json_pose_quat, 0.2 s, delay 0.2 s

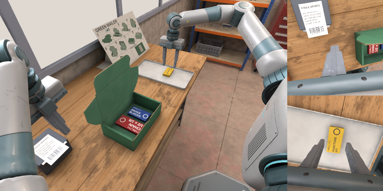R 593 -400 67, 0 0 -100, -100 -5 0, 58. L 658 306 193, 0 -17 -99, -3 -99 17, 0. Base. Camera 294 458 606, 37 -65 -66, -87 -49 0
{"right": {"position": [0.593, -0.400, 0.067], "rotation": [0.001, -0.725, 0.688, 0.001], "gripper": 0.058}, "left": {"position": [0.658, 0.306, 0.193], "rotation": [0.085, 0.996, -0.015, -0.001], "gripper": 0.000}, "base": [0.000, 0.000, 0.000]}

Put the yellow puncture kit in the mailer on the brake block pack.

{"right": {"position": [0.594, -0.399, 0.051], "rotation": [-0.001, -0.725, 0.688, -0.001]}}
